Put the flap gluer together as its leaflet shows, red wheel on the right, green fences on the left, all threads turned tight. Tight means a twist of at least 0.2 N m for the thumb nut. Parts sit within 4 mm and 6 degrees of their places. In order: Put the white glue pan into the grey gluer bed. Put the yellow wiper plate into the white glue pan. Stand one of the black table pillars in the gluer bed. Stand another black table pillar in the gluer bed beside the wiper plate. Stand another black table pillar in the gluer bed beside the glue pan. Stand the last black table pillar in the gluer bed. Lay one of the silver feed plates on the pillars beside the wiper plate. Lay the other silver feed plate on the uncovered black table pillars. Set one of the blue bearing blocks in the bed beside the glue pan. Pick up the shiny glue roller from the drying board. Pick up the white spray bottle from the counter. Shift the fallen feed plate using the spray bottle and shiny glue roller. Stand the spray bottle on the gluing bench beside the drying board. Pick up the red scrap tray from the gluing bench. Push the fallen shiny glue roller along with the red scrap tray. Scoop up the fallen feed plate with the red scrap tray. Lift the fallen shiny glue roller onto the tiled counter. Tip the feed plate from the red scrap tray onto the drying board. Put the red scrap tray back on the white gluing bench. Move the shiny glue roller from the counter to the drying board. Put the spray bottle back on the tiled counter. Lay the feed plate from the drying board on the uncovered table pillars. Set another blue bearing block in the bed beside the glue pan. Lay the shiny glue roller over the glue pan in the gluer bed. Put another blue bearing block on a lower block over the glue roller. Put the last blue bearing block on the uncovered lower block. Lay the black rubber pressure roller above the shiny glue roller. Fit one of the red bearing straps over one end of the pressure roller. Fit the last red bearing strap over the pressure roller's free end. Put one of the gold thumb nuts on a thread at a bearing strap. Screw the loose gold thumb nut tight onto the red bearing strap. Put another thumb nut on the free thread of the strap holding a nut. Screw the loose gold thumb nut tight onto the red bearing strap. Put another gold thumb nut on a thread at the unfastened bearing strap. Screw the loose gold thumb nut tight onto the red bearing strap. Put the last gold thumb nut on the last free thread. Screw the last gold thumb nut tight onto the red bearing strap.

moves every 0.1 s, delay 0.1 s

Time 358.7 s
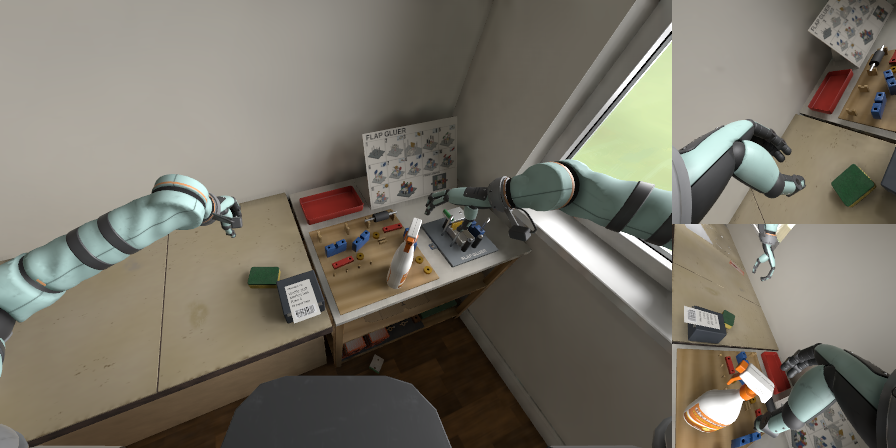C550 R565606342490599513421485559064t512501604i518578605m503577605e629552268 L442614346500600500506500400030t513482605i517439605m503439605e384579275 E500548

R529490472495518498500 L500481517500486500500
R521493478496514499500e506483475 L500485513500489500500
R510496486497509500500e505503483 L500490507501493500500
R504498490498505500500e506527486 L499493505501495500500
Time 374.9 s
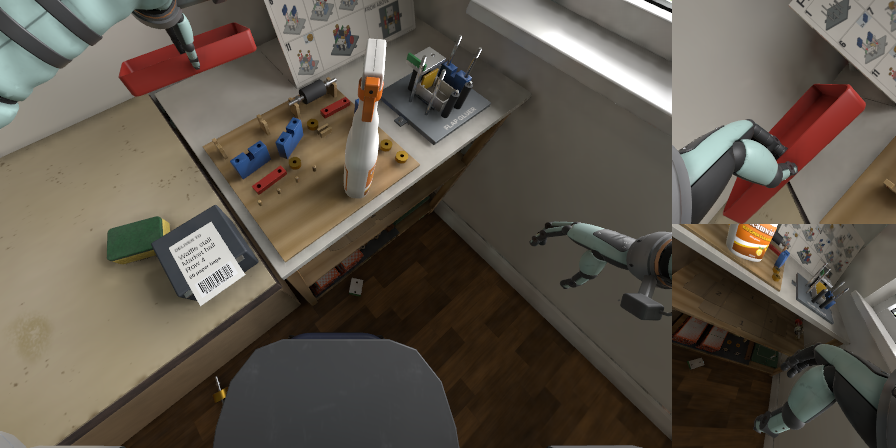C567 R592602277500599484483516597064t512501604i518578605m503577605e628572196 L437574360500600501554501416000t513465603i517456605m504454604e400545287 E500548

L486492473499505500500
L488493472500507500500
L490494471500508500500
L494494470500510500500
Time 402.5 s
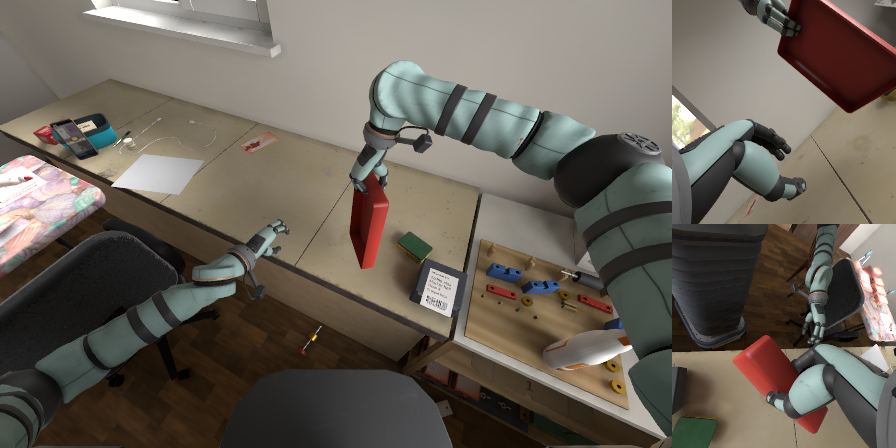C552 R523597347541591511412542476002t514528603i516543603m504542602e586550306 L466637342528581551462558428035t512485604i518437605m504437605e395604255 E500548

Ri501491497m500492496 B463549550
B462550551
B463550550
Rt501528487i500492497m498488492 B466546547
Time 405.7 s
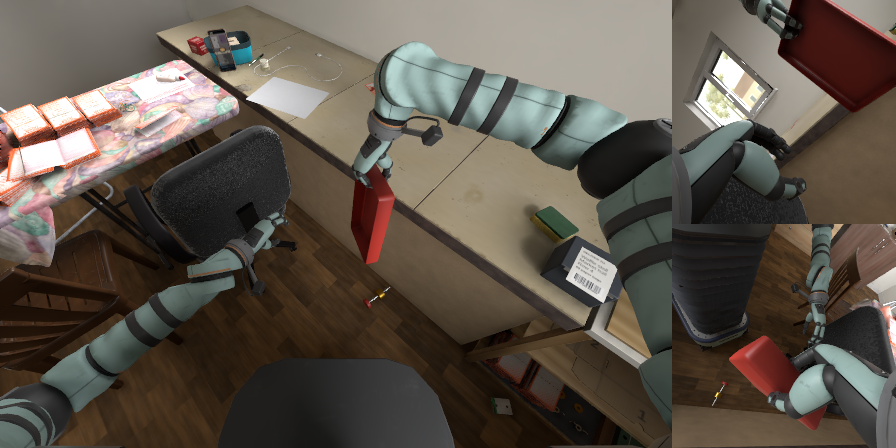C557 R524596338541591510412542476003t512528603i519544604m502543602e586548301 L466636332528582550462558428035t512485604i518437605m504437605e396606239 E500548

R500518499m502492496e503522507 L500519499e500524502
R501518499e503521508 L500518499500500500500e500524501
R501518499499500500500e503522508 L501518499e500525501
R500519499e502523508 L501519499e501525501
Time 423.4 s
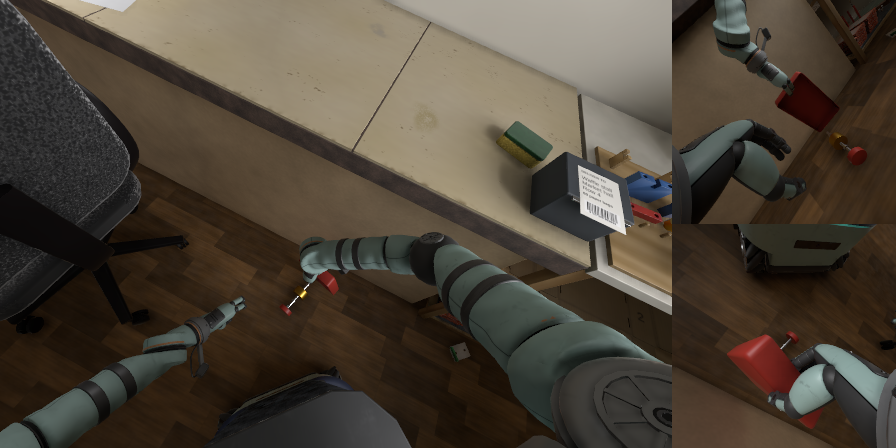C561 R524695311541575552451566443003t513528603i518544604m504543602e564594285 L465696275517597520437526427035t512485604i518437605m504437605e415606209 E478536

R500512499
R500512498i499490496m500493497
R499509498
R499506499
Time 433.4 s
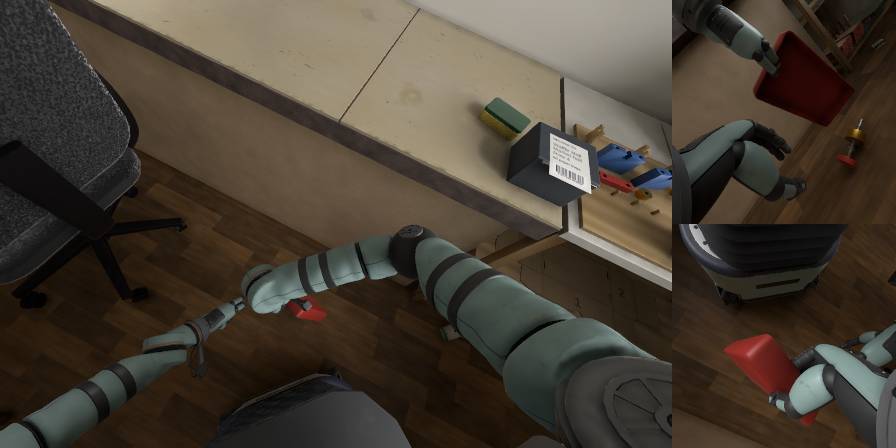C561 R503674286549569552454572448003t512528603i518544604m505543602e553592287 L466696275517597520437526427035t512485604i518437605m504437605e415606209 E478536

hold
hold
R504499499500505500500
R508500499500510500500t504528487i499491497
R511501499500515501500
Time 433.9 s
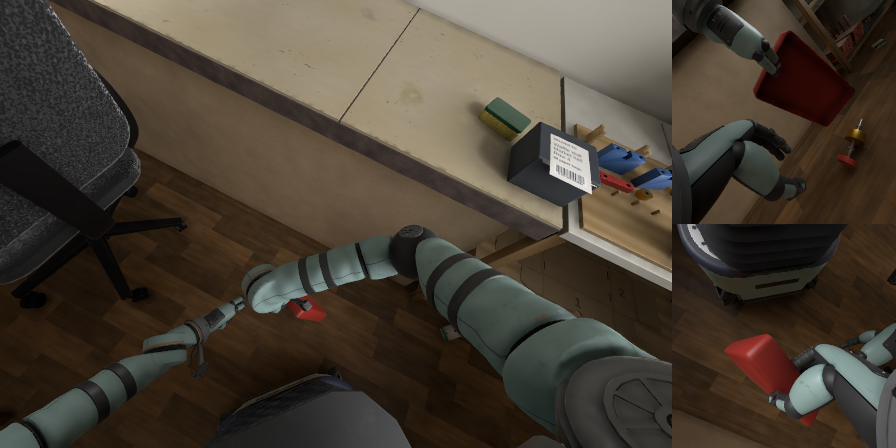C561 R504674286551570551453572449003t512528603i518544604m505543602e554592287 L466696275517597520437526427035t512485604i518437605m504437605e415606209 E478536

R513502499500518501500
R513502500500519501500
R514502500500519501500
R514502499500519501500
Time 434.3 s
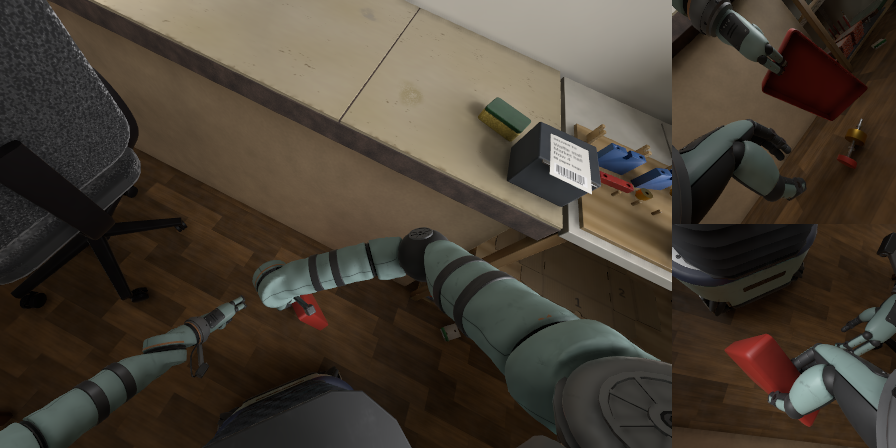C561 R509675285561570536440571463003t513528603i518545605m505543602e559593286 L466696275517597520437526427035t512485604i518437605m504437605e415606209 E478536

R515502499501519501500
R515502499501518501500
R514502500500518501500
R514502499500519501500
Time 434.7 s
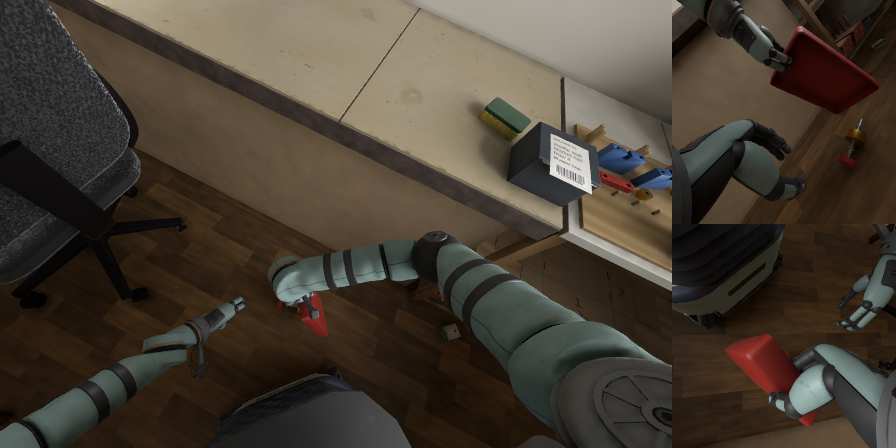C561 R516677284568571518431570482003t513528603i518545605m505543602e565594286 L466696275517597520437526427035t512485604i518437605m504437605e415606209 E478536

R515502500501519501500
R515502499501519501500
R514502499501519501500
R516502500501519501500
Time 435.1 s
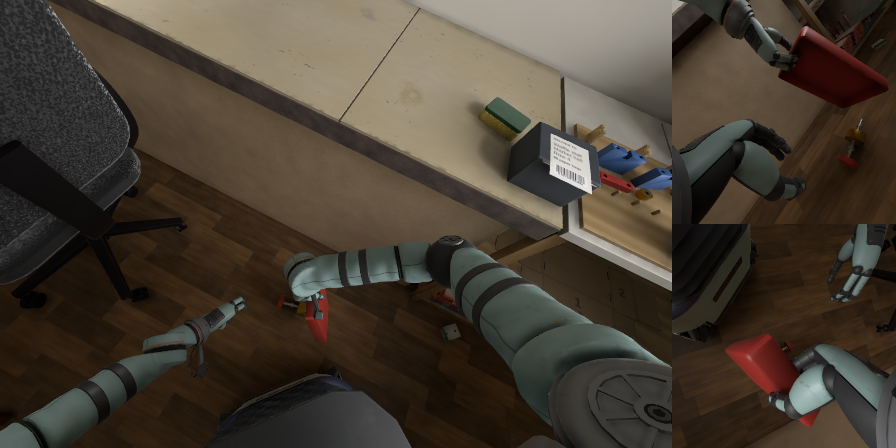C561 R522679283569573498427569504003t513528603i518545605m505543602e572594284 L466696275517597520437526427035t512485604i518437605m504437605e415606209 E478536

R515503500501519501500
R514507499500518500500
R513511499500515500500
R509514500501510500500
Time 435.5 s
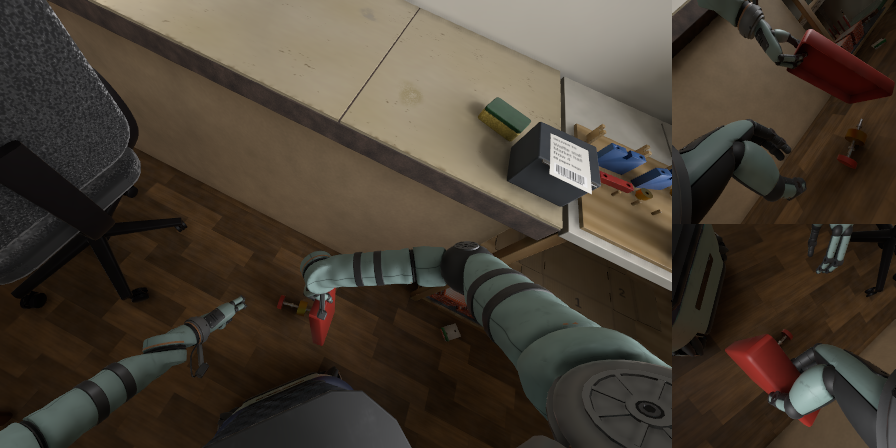C561 R528682283565573479431568525003t513528603i518545605m505543602e579595282 L465696275517597520437526427035t512485604i518437605m504437605e415606209 E478536

R504516499501504500500
R501516499
R500516499
R500515500
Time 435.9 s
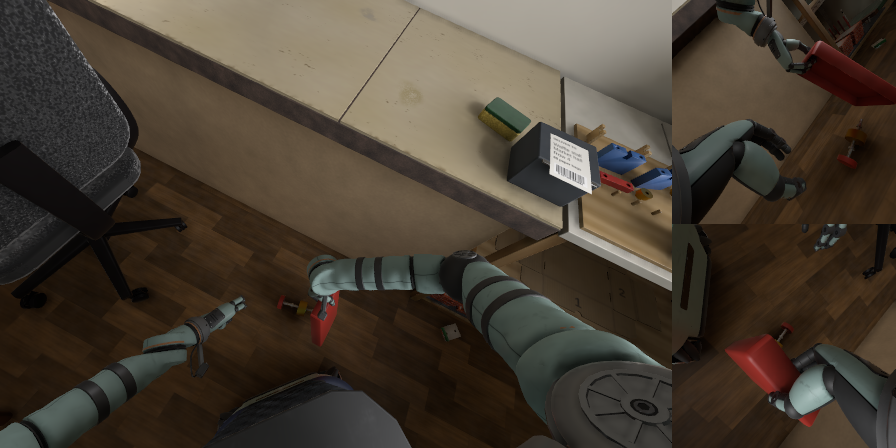C561 R531689283562573473434568532003t513528603i518545605m505543602e578598279 L465696275517597520437526427035t512485604i518437605m504437605e415606209 E478536

R500515500
R500515500
R500514499
R500511499
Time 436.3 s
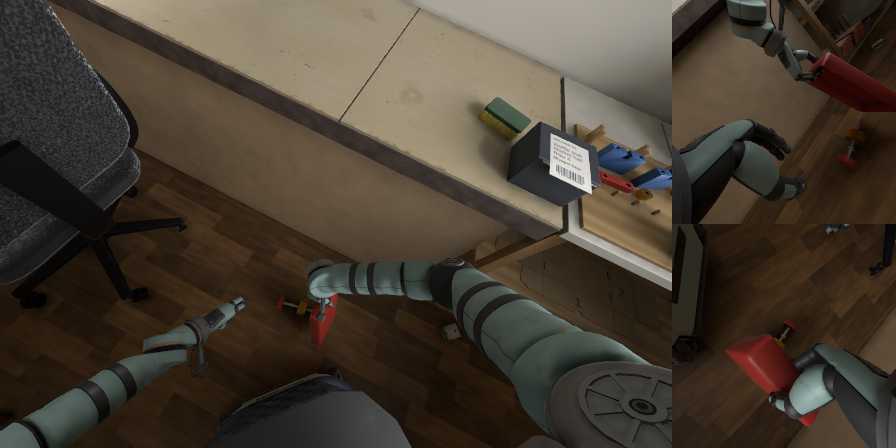C561 R531697283562573473434568532003t513528603i518545605m505543602e574601276 L465696275517597520437526427035t512485604i518437605m504437605e415606209 E478536

R500508500
R500504500
hold
hold
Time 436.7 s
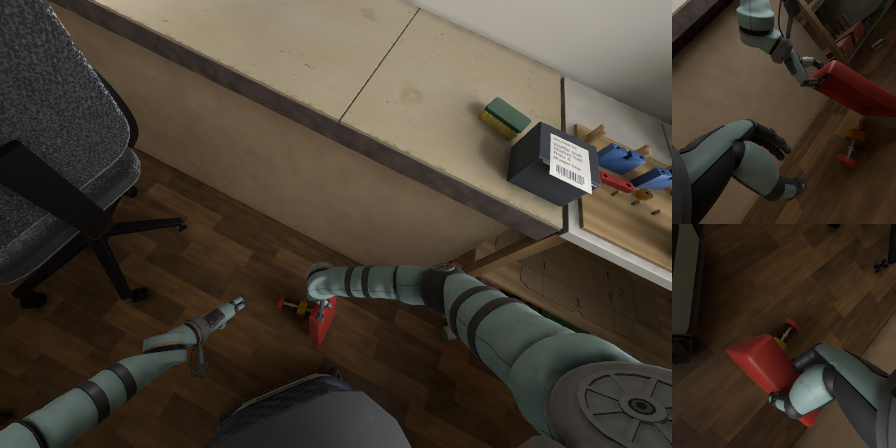C561 R531702283562574473434568532003t513528603i518545605m505543602e571603274 L465696275517597520437526427035t512485604i518437605m504437605e415606209 E478536

hold
R496498500500501500500
R493498500
R492498501
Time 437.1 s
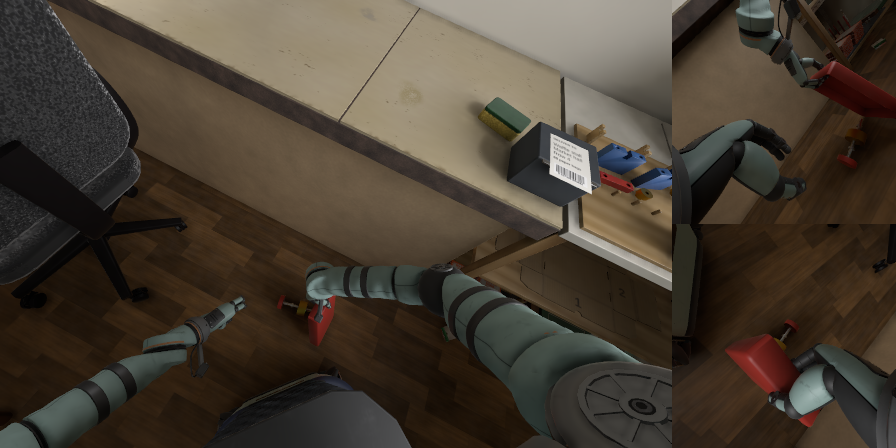C561 R530702283562574473434568533003t513528603i518545605m505543602e570603274 L465696275517597520437526427035t512485604i518437605m504437605e415606209 E478536

R492498502
R491498501501501500500
R491499501
R492499501
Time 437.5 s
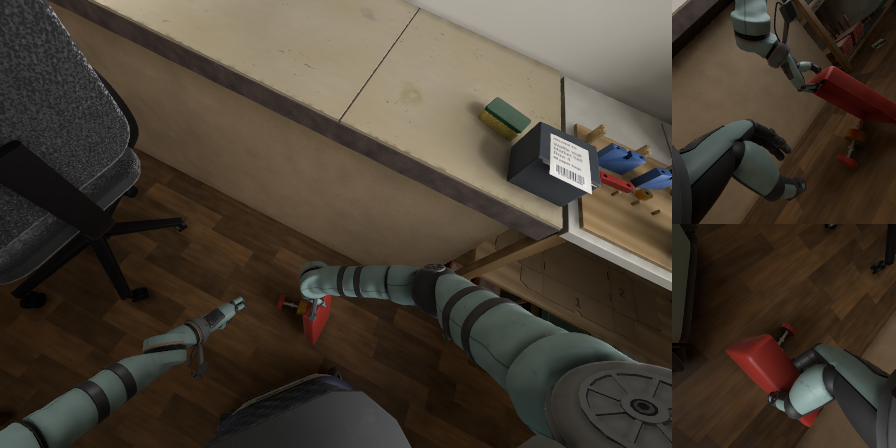C561 R526702283562574473434567534003t513528603i518545605m505543602e567603274 L466696275517597520437526427035t512485604i518437605m504437605e415606209 E478536

R492498501
R491497501t505528487i499490496m500488493
R492496502500501500500
R494493502
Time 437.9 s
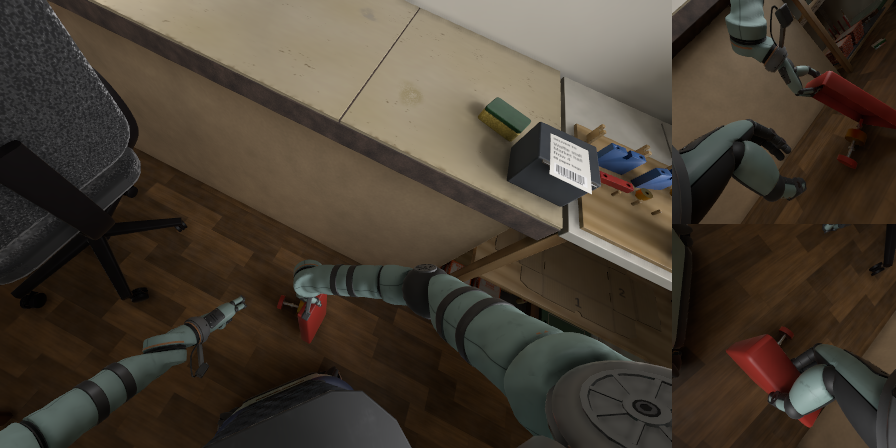C561 R522702284562574473435567534003t513528603i518544604m504543602e563604274 L466696275517597520437526427035t512485604i518437605m504437605e415606209 E478536

R497491501500502501500m501491496e500496506
R498489501499503501500
R498488501499503500500t503528487m502493497
R498488502500503500500
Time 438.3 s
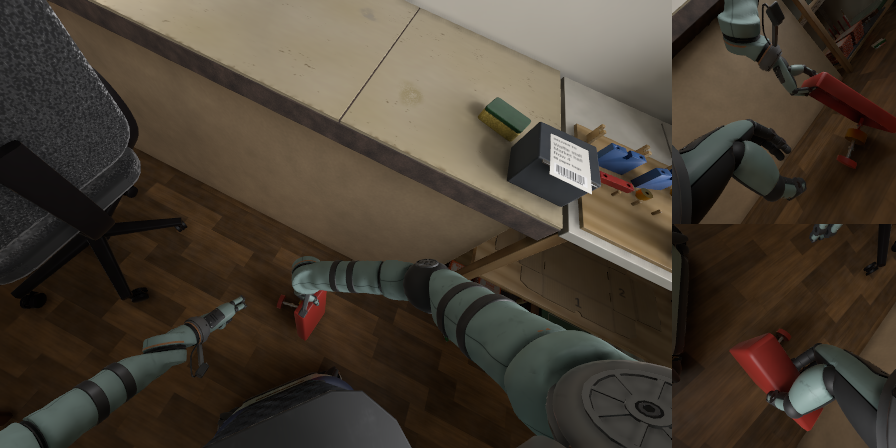C561 R521699285560574470435567536002t515528603i518544604m502542602e563602276 L465696275517597520437526427035t512485604i518437605m504437605e415606209 E478536

R498488502500503500500
R498487502500504500500t501528487m501491495
R498488502500504500500
R497488502500504500500
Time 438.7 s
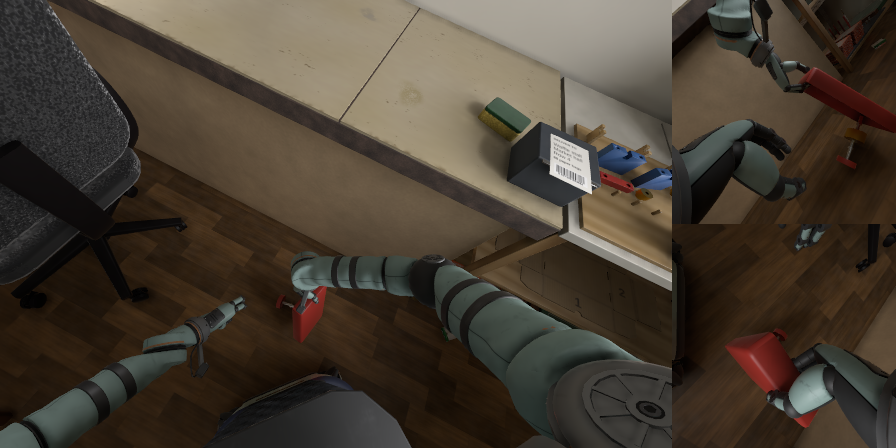C561 R520695286559574467437567539002t515528603i518544604m504543603e565601277 L466696275517597520437526427035t512485604i518437605m504437605e415606209 E478536

R496489502500505500500m500489493
R497489502499505500500
R497489502500505501500
R496489502500505501500
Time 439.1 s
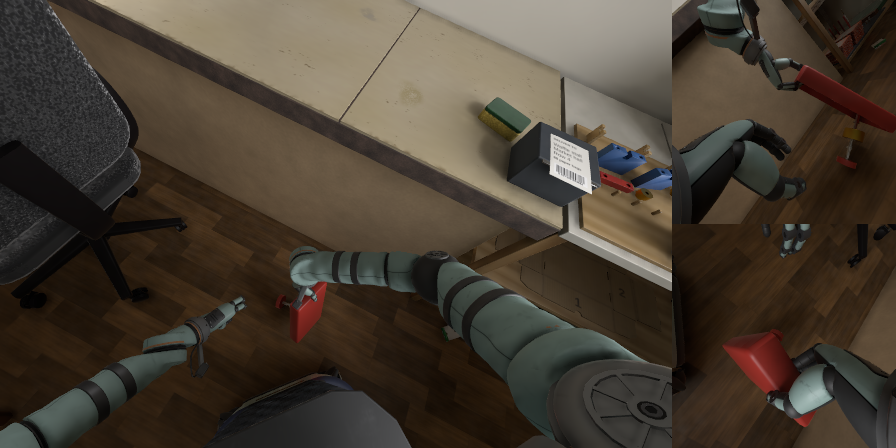C561 R518691287556574463440568544002t515528603i518544604m505543602e566600279 L466696275517597520437526427035t512485604i518437605m504437605e415606209 E478536

R496489502500505500500
R495489502500505500500
R495489502500504500500
R496489502500504500500
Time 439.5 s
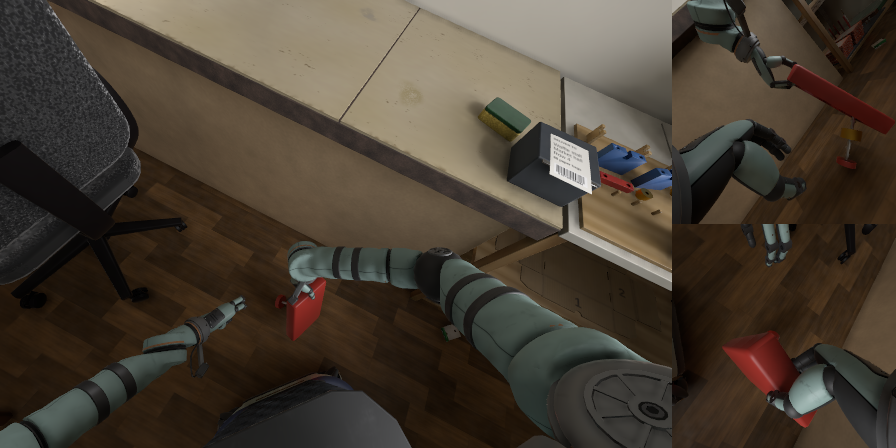C561 R516687288553574458444567548002t515528603i518544604m505542602e567598280 L466696275517597520437526427035t512485604i518437605m504437605e415606209 E478536

R495490503500505501500
R494491503500504500500
R494491503500504500500t500528487
R494491503500504500500
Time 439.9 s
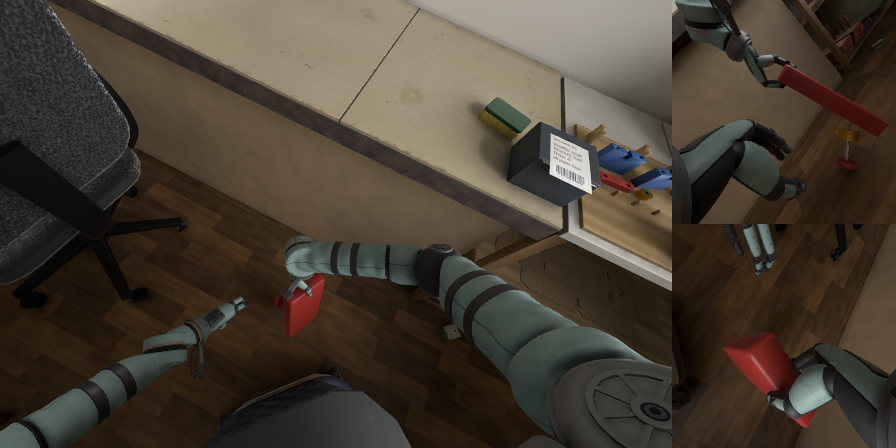C561 R514683289551573455447568551002t515528603i518544604m505542602e567598281 L466696275517597520437526427035t512485604i518437605m504437605e415606209 E478536

R494491503500504500500
R493491503499504500500
R493491503499503500500
R494492502500503501500
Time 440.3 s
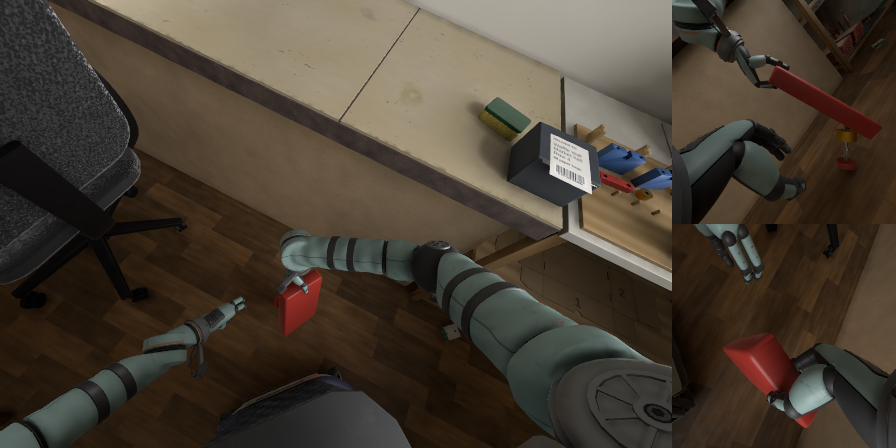C561 R511680290549573451451569554002t514528603i518544604m505542602e565597282 L466696275517597520437526427035t512485604i518437605m504437605e415606209 E478536

R495493501500503501500
R497495501
hold
hold
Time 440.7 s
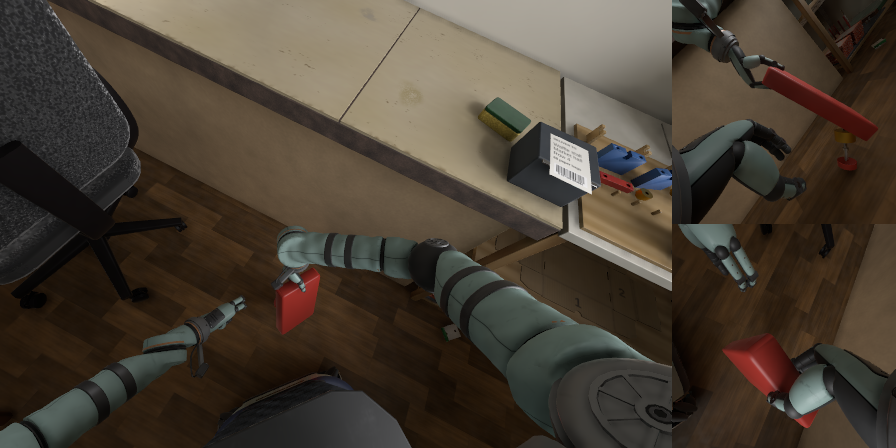C561 R509679291547572450453569555002t514528603i518544604m505542601e564596283 L466696275517597520437526427035t512485604i518437605m504437605e415606209 E478536

hold
R499495500
R497492500501500502500
R496491500
R495491501501501502500
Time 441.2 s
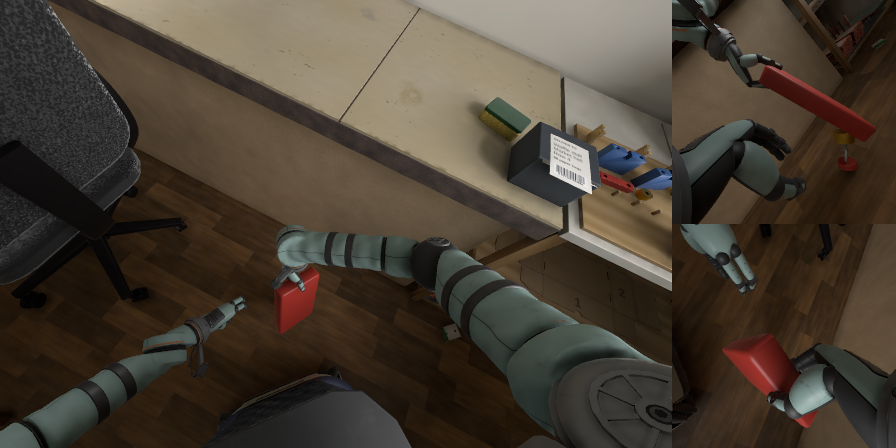C561 R508677291546573450452568555002t514528603i518544604m505542601e564596284 L466696275517597520437526427035t512485604i518437605m504437605e415606209 E478536

R493491502
R493492503500502501500
R493493503500503501500
R492494502
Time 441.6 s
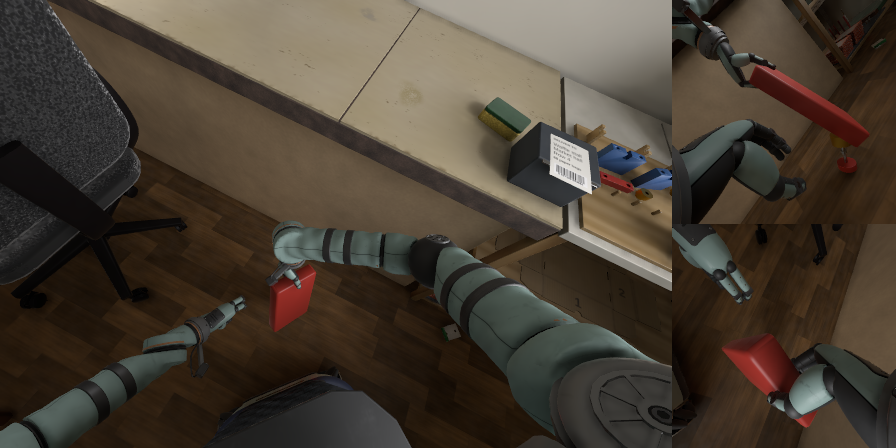C561 R505674292544574449452567557002t513528603i518544604m505542602e563595284 L466696275517597520437526427035t512485604i518437605m504437605e415606209 E478536

R492494503500501500500
R492494504499501500500
R492495504499501500500
R492495503
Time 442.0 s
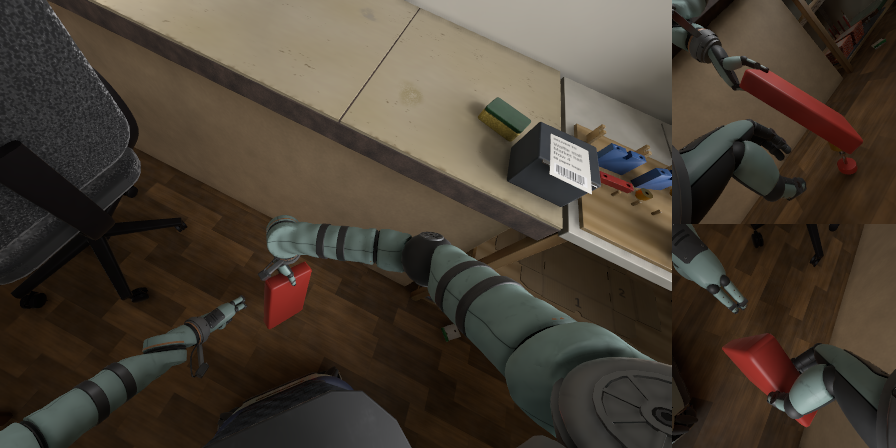C561 R502673294543574448453568557002t513528603i518544604m505542602e560594285 L466696275517597520437526427035t512485604i518437605m504437605e415606209 E478536

R492495502500501500500
R491495502
R491495503
R492495502
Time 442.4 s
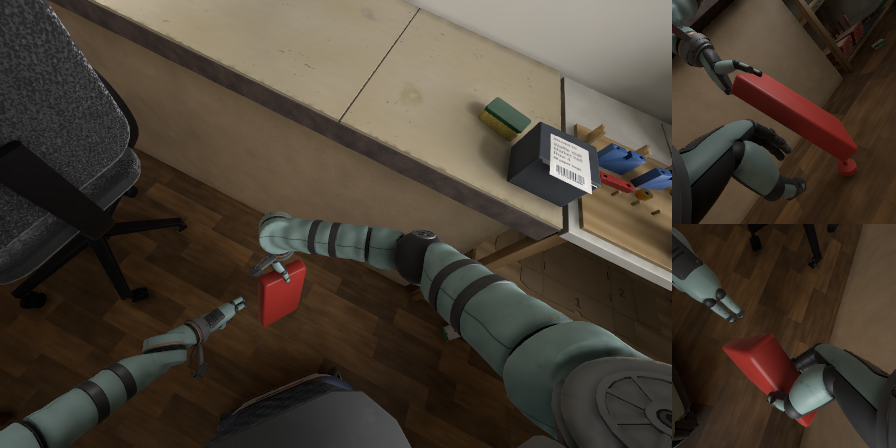C561 R497672295543573447454568557002t513528603i518544604m505542602e556593286 L466696275517597520437526427035t512485604i518437605m504437605e415606209 E478536

R493496502
R493496502
R494497501
R495497501
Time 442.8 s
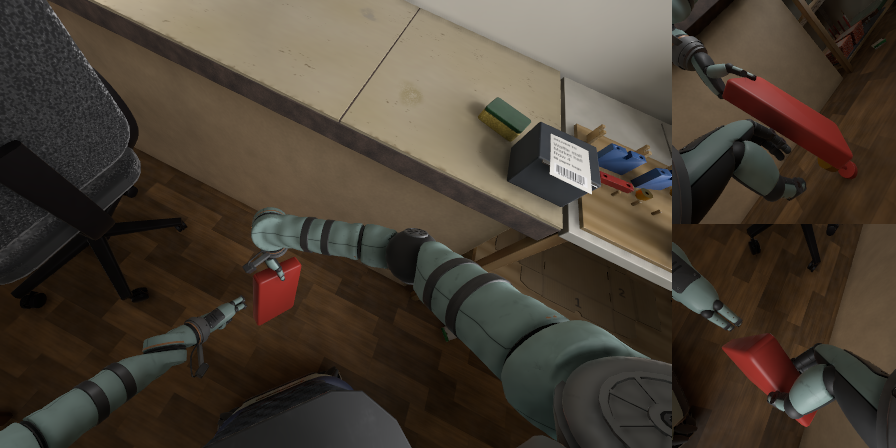C561 R494671296543573447454568557002t513528603i518544604m505542602e552593286 L466696275517597520437526427035t512485604i518437605m504437605e415606209 E478536

hold
hold
hold
hold
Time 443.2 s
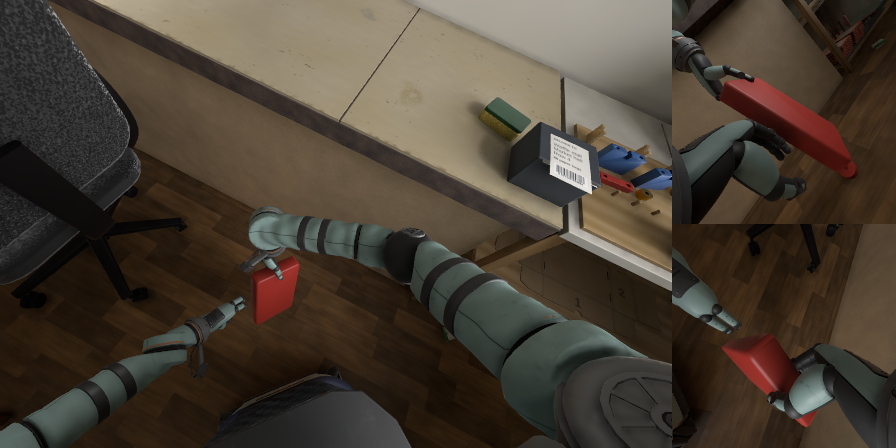C561 R493671297543573447454568557002t513528603i518544604m505542602e551593286 L466696275517597520437526427035t512485604i518437605m504437605e415606209 E478536

hold
hold
hold
hold
